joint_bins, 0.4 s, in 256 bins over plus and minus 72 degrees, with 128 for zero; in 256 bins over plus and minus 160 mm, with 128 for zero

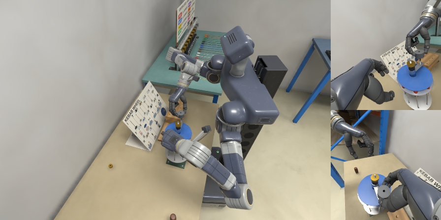R joints 21 104 -64 119 85 -70 85, 303 102 1076, -24 41 -88, 87 50 -1, 31, tips 15 23 124, 24 69 125, 7 68 125, -10 43 56, -22 42 51. L joints 89 71 -40 108 120 -97 -4, 332 292 1090, 0 -42 -91, -79 55 -25, 50, tips 14 -14 124, 24 -79 126, 6 -80 125, -10 -40 66, -21 -39 60. Torso joints 501. Base. Camera 319 757 1753, 7 -71 -71, -100 -6 -4

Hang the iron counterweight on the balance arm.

127 127 123 131 123 131 132 43 128 128 128 128 128 128 128 128 128 128 128 128 128 128 128 128 128 128 128 128 128 128 133 128 128 128 128 128 128 128 128 128 128 128 128 128 128 128 127 128 128 128
